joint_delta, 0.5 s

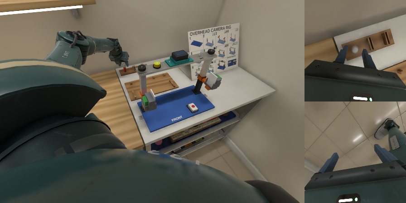R joints 17 39 -108 55 -158 15 -138, 137 -355 429, 0 -1 -100, -66 76 -1, 110. L joints 80 64 -114 38 -69 38 6, 510 719 850, 40 28 -87, 57 -82 0, 44. Torso joints 402. Base. Head 43 49. Camera 87 53 1327, 48 45 -75, 68 -73 0

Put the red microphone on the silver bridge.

L465471523441538503458500 B500500500
